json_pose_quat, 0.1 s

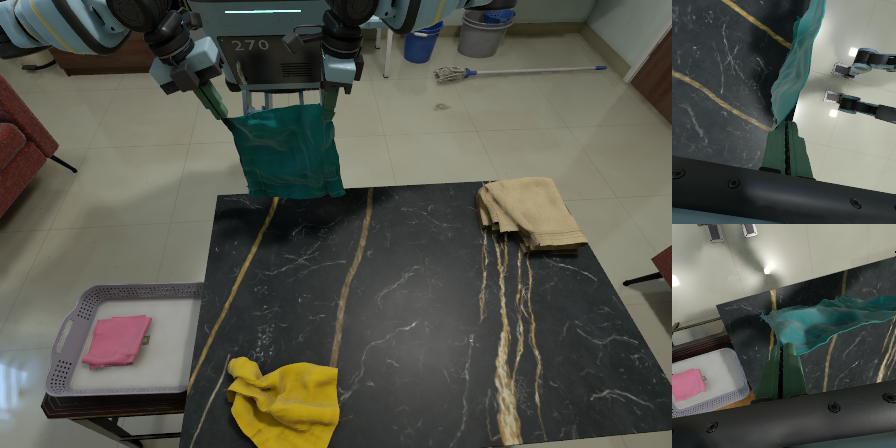R 453 -79 1042, 2 32 -95, -1 95 32, 2. L 456 132 1036, 3 -17 -98, -100 -2 -3, 2. Base. Camera 1043 102 1471, -58 5 -81, 7 100 1
{"right": {"position": [0.453, -0.079, 1.042], "rotation": [0.011, -0.005, 0.987, 0.163], "gripper": 0.002}, "left": {"position": [0.456, 0.132, 1.036], "rotation": [0.051, 0.710, -0.699, 0.072], "gripper": 0.002}, "base": [0.000, 0.000, 0.000]}

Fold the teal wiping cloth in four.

{"right": {"position": [0.434, -0.078, 1.035], "rotation": [0.018, -0.006, 0.986, 0.163], "gripper": 0.001}, "left": {"position": [0.436, 0.133, 1.030], "rotation": [0.046, 0.709, -0.699, 0.076], "gripper": 0.000}}
